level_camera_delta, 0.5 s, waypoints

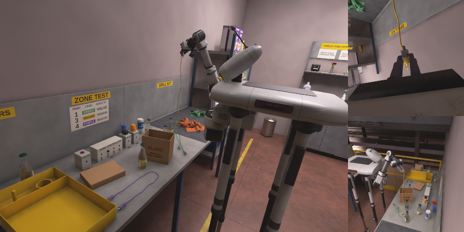R 68 10 1489, -36 46 81, -90 6 -43, 18. Base. Camera 1562, 3 32 95, 100 -9 0

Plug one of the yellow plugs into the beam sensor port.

R535493604531469417482 B500500500
